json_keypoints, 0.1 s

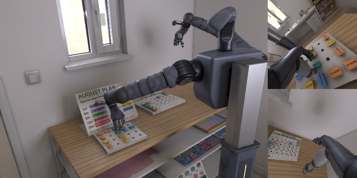R 614 -55 516, 0 0 -100, 100 0 0, 96, tips 15 -12 123, 21 106 124, 4 106 125, -13 107 122, -28 104 102. L 354 532 62, -7 -2 -100, 97 25 -7, 30, tips 15 -25 124, 23 -69 126, 6 -69 125, -10 -41 66, -21 -39 59. Base. Camera -792 725 745, 90 -26 -34, -29 -95 -6
{"right": {"points": [613.7, -54.7, 636.3, 555.6, -54.7, 516.4, 671.6, -54.7, 516.3], "thumb": [15.0, -12.0, 123.1], "index": [21.1, 105.6, 124.2], "middle": [4.0, 106.2, 125.3], "ring": [-12.5, 106.7, 121.6], "little": [-28.1, 104.4, 102.2]}, "left": {"points": [361.9, 535.0, 181.6, 377.8, 538.5, 60.1, 329.8, 526.2, 63.6], "thumb": [15.2, -24.7, 124.3], "index": [23.4, -69.4, 125.7], "middle": [6.2, -69.2, 125.1], "ring": [-9.7, -40.5, 66.0], "little": [-21.1, -38.5, 59.2]}, "base": [0.0, 0.0, 0.000]}

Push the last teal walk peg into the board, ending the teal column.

{"left": {"points": [361.7, 534.8, 169.5, 377.5, 538.1, 48.0, 329.5, 526.1, 51.5], "thumb": [14.8, -25.0, 124.4], "index": [23.4, -69.3, 125.8], "middle": [6.2, -68.6, 125.1], "ring": [-9.7, -40.4, 65.5], "little": [-20.6, -38.7, 58.6]}}
